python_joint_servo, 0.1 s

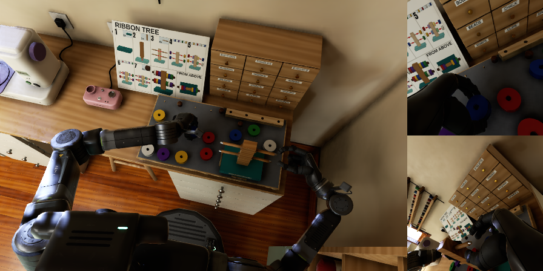R joints -1 27 34 97 107 -79 23, 396 -339 214, 7 100 -2, 99 -8 -7, 28, tips 15 25 125, 24 69 126, 7 68 125, -10 40 66, -21 39 59. L joints 61 23 -79 100 30 -72 83, 491 -8 81, -2 -23 -97, -100 -1 3, 42, tips 15 -17 124, 25 -74 125, 7 -75 125, -9 -40 59, -21 -40 54. Torso joints 319. Base. Camera 77 -132 1059, 38 7 -92, 18 -98 0
right.servo_j([-0.017, 0.464, 0.596, 1.692, 1.867, -1.372, 0.396])
right.gripper.move(0.028)
right.move_thumb(0.015, 0.025, 0.125)
right.move_index(0.024, 0.069, 0.126)
right.move_middle(0.007, 0.068, 0.125)
right.move_ring(-0.010, 0.040, 0.066)
right.move_little(-0.021, 0.039, 0.059)
left.servo_j([1.068, 0.408, -1.385, 1.741, 0.530, -1.264, 1.445])
left.gripper.move(0.042)
left.move_thumb(0.015, -0.017, 0.124)
left.move_index(0.025, -0.074, 0.125)
left.move_middle(0.007, -0.075, 0.125)
left.move_ring(-0.009, -0.040, 0.059)
left.move_little(-0.021, -0.040, 0.054)
torso.move(0.319)
base.move(0.000, 0.000, 0.000)

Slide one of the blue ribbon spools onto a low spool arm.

right.move_thumb(0.015, 0.026, 0.125)
right.move_index(0.024, 0.068, 0.126)
right.move_middle(0.007, 0.069, 0.126)
left.servo_j([1.003, 0.474, -1.310, 1.795, 0.572, -1.143, 1.492])
left.gripper.move(0.027)
left.move_thumb(0.017, -0.047, 0.117)
left.move_index(0.022, -0.059, 0.122)
left.move_middle(0.006, -0.060, 0.121)
left.move_ring(-0.010, -0.040, 0.058)
left.move_little(-0.021, -0.041, 0.053)
